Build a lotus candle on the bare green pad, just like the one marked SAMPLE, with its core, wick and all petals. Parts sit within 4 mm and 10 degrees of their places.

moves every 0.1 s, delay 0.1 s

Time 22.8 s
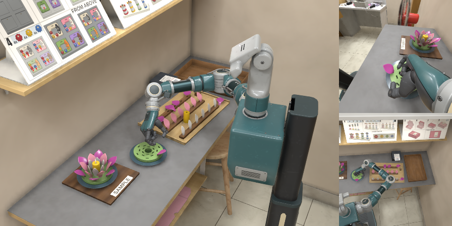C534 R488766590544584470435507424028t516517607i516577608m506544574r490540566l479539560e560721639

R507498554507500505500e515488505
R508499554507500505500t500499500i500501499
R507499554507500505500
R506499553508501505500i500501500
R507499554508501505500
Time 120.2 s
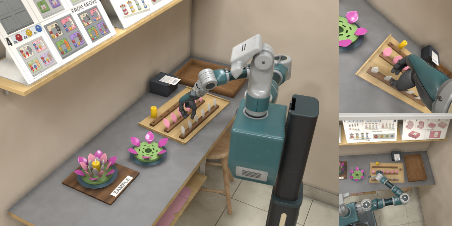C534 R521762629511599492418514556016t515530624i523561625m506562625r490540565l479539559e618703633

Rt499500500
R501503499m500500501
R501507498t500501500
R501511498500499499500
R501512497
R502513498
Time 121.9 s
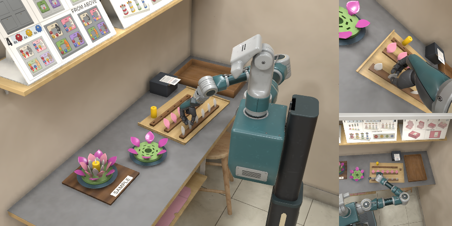C534 R522770629512599492418515555007t515536624i523559625m506557626r490540566l479539560e617702634

Rt500504500i500496500m500495500
Rt499500500i500495500m500499499
hold
Rt500507498i500499499m500496498
Rt502516495i499497498m500492497r500501498l500500498
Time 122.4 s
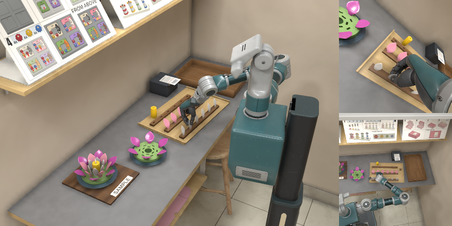C534 R522770629512599492418515555000t515538625i524553626m506553625r490540566l479539560e617702634

Rt503523491i498494497m499489495r500500497l501500497
Rt503522490i498491496m499489494
R500498499t502522491m498488494r500500497l501501497
R500496499t502521491r500500497
R500493499l500500498
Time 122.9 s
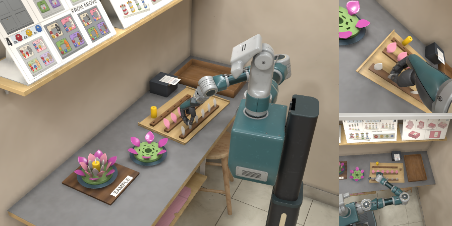C534 R522770629512599492418515555000t515541624i524553625m507552626r490540563l479539556e617702634

R500489498r500500497l500500498
R500486498
R500484499r500501497l500501498
R500486499
hold
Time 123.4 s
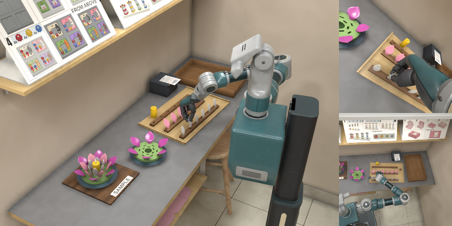C534 R522765629512599492418515555000t515541624i524553625m504551625r491540559l479540553e618702633

Ri497490496r499501498l500501498
hold
hold
Rr500502499
hold
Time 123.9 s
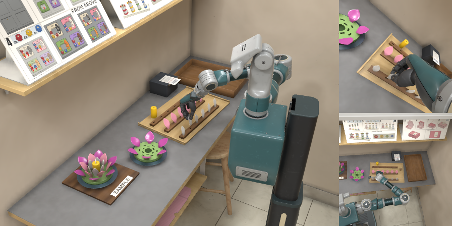C534 R522763629512599492418515555000t515541624i523554625m504551625r490542556l478541551e618702633

R500500499
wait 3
R494487495500500499500
R487474490500500498500
R475468482500499496500
R466471476500498494500t501521491
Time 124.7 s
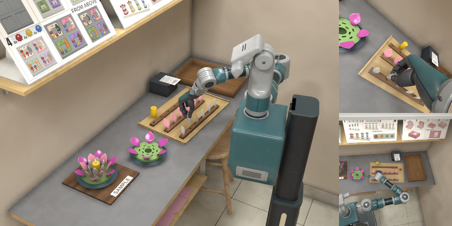C534 R519758627514599491418516555000t515541624i523554625m504551625r490543555l478542551e614702635

R457481471500497493500
R454491468500497492500e427490514
R454498467500497492500e425488507
R454499467500497492500
R455500467500497492500
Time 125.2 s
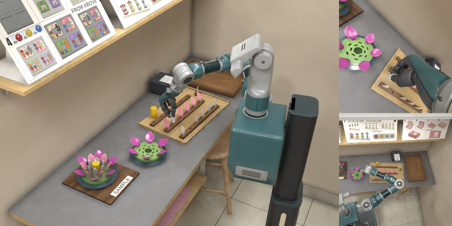C534 R498750614526596492418526551000t515541624i523554625m504551625r490543555l478542551e580698643

R454500467500497493500
R455503468500498493500
R456508469500498493500
R462522472501498494500e449503478
R470534477501498495500e460509480
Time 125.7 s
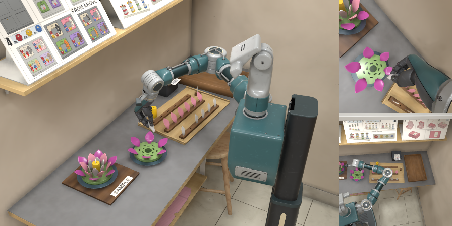C534 R475751598540591493421538548000t515541624i523554625m504551625r490543555l478542551e544695637

R481536486e473513485
R490529493500499499500
R498517497
hold
Rt500521491i498489495
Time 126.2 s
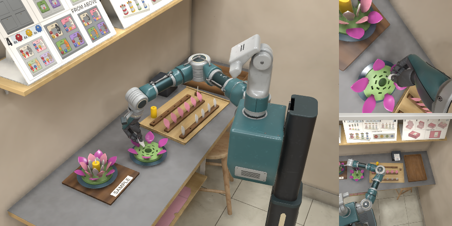C534 R466766592546589495422543546000t515541624i523554625m504551625r490543555l478542551e531700630

hold
R500499499
hold
R500500499500501500500
R500502499500502500500
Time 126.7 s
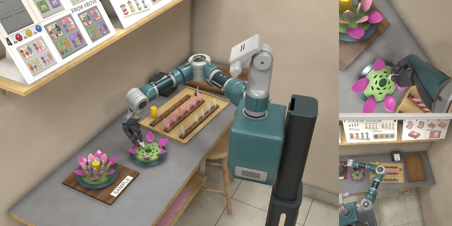C534 R466766592545589495422542546000t514541624i522553625m504551625r490543555l478542551e531700630

R500503500500502501500
R500503500
R500503499501501500500
R499502499
R498501498
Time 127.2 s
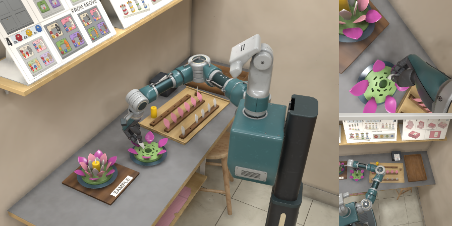C534 R465768592544589494423541549000t514541624i522553625m504551625r490543555l478542551e531701630

R498500497
R501500497500500504500
R504498498500501511500
R508498499500502516500
R510498499500502518500
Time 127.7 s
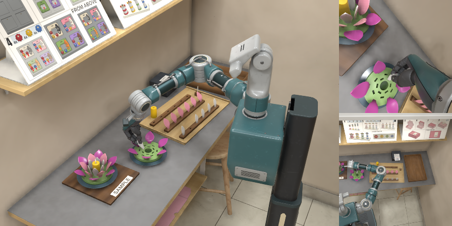C534 R465768591536593494420534549000t514541624i522553625m504551626r490543555l478542551e533701631

R510499499500502518500
R509499499500501517500
R508500498500500513500
R505501498500500507500
R502502499
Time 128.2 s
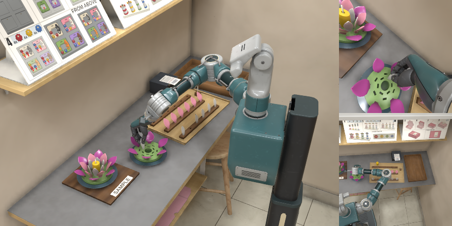C534 R468768591509599494415511551000t514541624i522553625m504551626r490543555l478542551e546704637

hold
R501500499
hold
hold
Rt500520491
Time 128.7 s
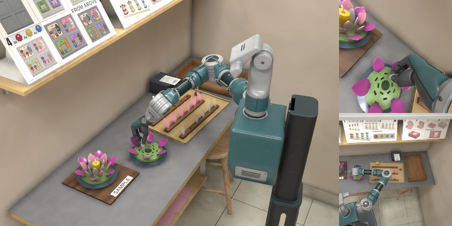C534 R469768591508599494415510551000t514541624i522553625m504551626r490543555l478542551e547704638

hold
R501501499
R501502499
R501502499e500498500
R501502499t500516494i499492497m501491495
Rt500505498i500497499m501497499
Rt500499500i500501500m500501500
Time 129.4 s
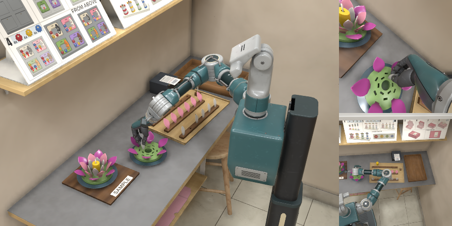C534 R469769591508599494415510551000t514540624i522553625m504551626r490543555l478542551e547704638

Rt500499500i500501500m499501500
Rt500499500i500502500m499502500
Rt500498500i500503500m499502500
Rt500497500i499503500m500503500
hold
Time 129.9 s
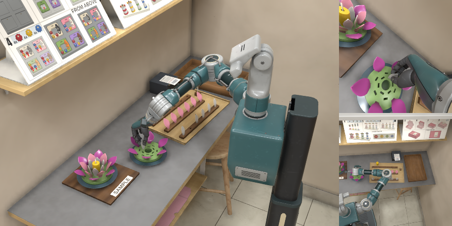C534 R469770591508599494415510551003t514537624i523556625m503554626r490543555l478542551e547704638

Ri500501500m501504500r500499502l501498502
Rt501499500i501500500m502503499r500498506l500498505
R500498499i502501500r500498504l500499504
R498490500r500499507l500501504
R496480501m501501500r500499505l501500504
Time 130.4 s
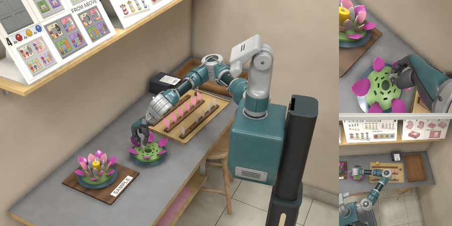C534 R469769591508599494415510551008t515535624i523558625m505558625r490541560l478540555e547704638

R497471502r500499505l501499504
R500467503r500500502
R510470507r500500501
R522477512500501499500
R535488519e539494511
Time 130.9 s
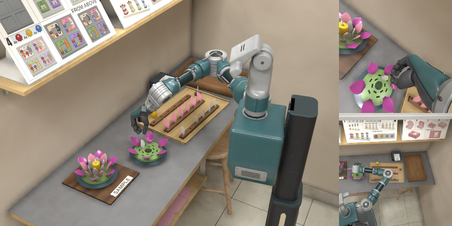C534 R470755594508599494415510551009t515535624i524559625m506559625r490540566l479539559e549699639

R543495524500502499500t500496500i500503500m500503500
R547499527500502499500
R548500527500502499500
R547500526500502498500
R547500526
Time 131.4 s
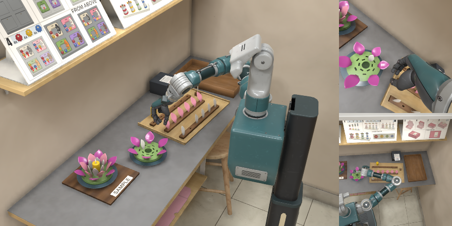C534 R493753607509599493417512554015t515531624i524562625m506562625r490540566l479539559e575699643

R543502524499501498500
R538506521499501499500
R527517514500501499500
R516527506
R506521501
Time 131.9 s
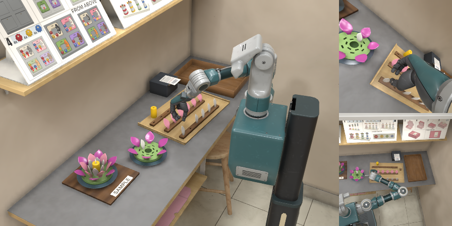C534 R511758618511599492418514555016t515531624i524562625m506562625r490540566l479539559e603701640

hold
R501500499
hold
R501500499
R500503498
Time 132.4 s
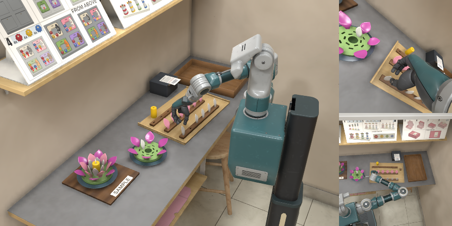C534 R512762618512599492418514556016t515531624i524562625m506562625r490540566l479539559e604702639

R501507498
R501510498500500499500
R502513498
R502513498
R502512498
